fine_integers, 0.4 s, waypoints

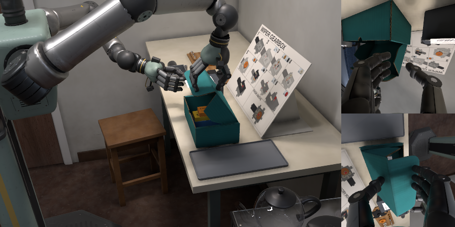R 604 -163 1003, -22 10 -97, -96 15 23, 61, tips 0 -40 145, 23 39 146, 0 39 147, -23 38 146. L 575 32 938, 77 -58 -27, 61 80 3, 34, tips 0 26 145, 23 -25 146, 0 -25 146, -23 -25 147. Base. Camera 199 -1228 1579, 21 83 -51, 96 -28 -6
60386,-16329,100319,19628,-23009,-3374,6137,0,-4038,14477,2303,3857,14640,0,3869,14680,-2303,3826,14650,57508,3249,93841,6143,17592,-4276,3358,0,2647,14470,2303,-2490,14641,0,-2482,14626,-2303,-2466,14676,0,0,0

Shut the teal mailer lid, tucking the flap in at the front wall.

59400,-16109,98734,19867,-23244,-2856,6059,0,-3998,14474,2303,3777,14644,0,3877,14674,-2303,3808,14653,58106,8677,93062,10796,18004,-522,3427,0,2717,14476,2303,-2510,14594,0,-2442,14607,-2303,-2511,14685,-6,-1,-1
